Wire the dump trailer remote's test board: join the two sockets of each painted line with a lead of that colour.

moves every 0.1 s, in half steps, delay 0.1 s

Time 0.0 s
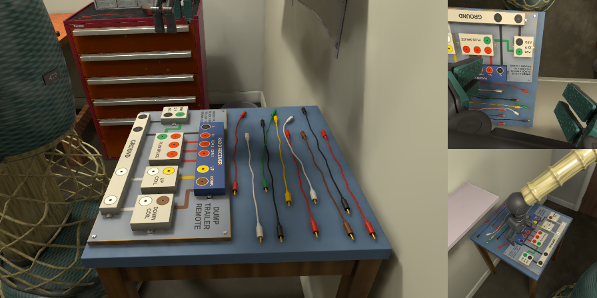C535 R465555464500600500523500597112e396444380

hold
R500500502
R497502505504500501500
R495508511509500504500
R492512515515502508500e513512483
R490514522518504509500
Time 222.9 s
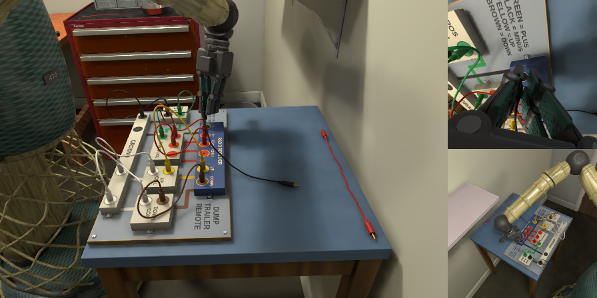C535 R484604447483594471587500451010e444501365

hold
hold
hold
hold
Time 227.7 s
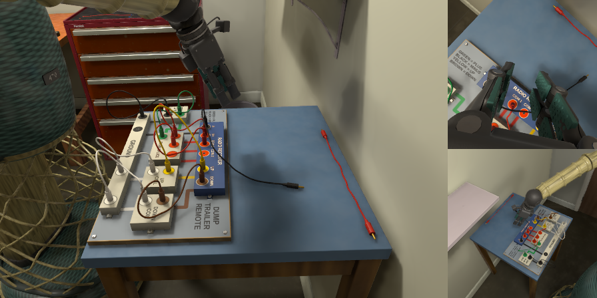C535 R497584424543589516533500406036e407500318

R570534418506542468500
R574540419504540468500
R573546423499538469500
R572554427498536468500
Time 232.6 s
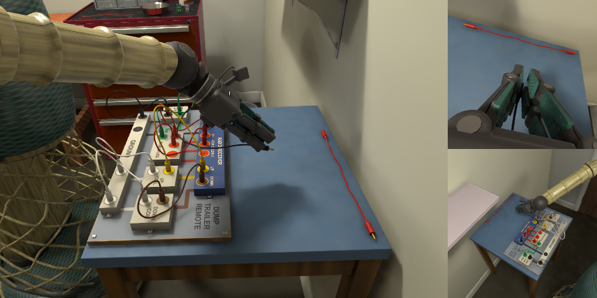C535 R510593401569573499499500400010e403508311

R418440550499480531500
R419444552498480533500e474442514
R417448553496482534500e481450518
R414452555495482536500e492454525
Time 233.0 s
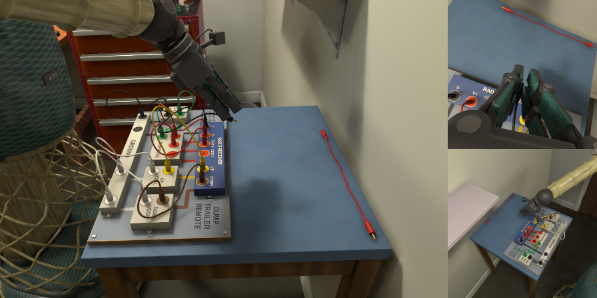C535 R492581412550586506513500401010e397495314

R413458559494484540500e504456532
R412464563492484541500e517458539
R409476566489486545500e531464549
R407486568488488549500
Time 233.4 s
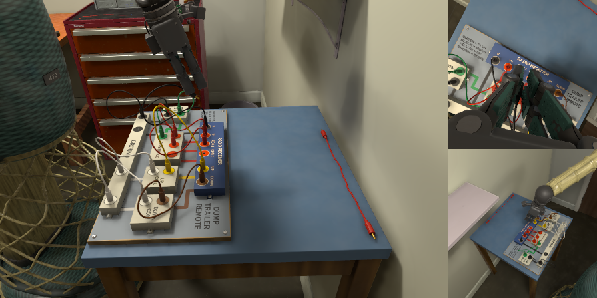C535 R473574425523597505524500403010e399486322

R409500566487492552500
R412516565485494554500
R415540559485494554500
R423560551485498552500
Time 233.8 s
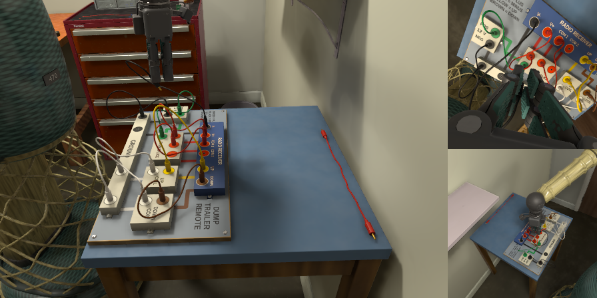C535 R454577438485599495530500405010e413482337

R437582538486500546500
R451598523488502540500
R467594510491504529500e568562533
R481578503493504519500
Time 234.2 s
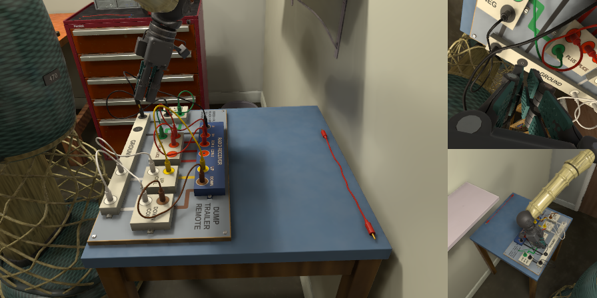C535 R443596444457589487528500404010e430493349

R490554500497504512500
R494534499499502506500
R498516500
hold
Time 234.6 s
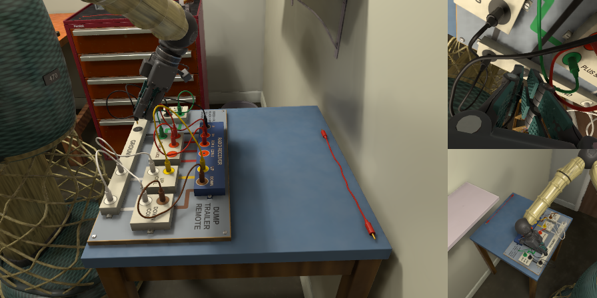C535 R441604444452586487527500404010e435498350

hold
hold
R498500500
R499504498
R499508498
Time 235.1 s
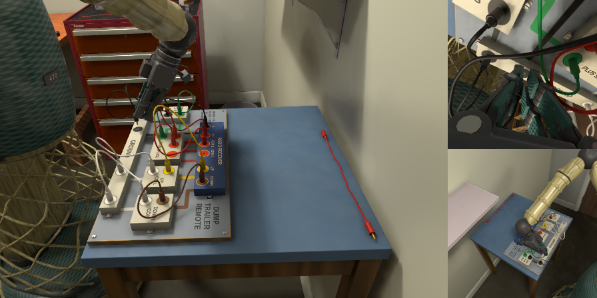C535 R441605443452587487527500404010e435498350

R500510498
R500510500
R500512500
R500512500
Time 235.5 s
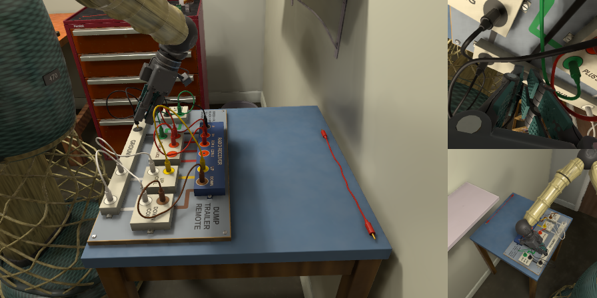C535 R441607443452587487527500404010e436500350

R500512500
R500510500
R500512502
R500514502
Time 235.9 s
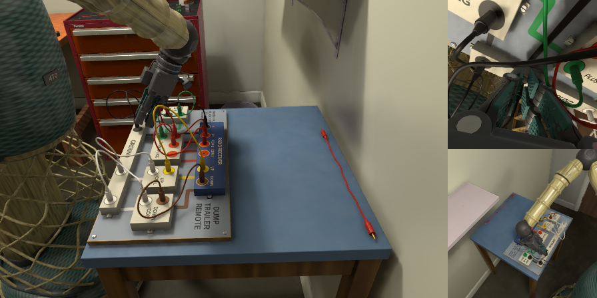C535 R441609443451586486527500404010e437501351

R500514500
R500516500
R500514500
R500518502500502498500
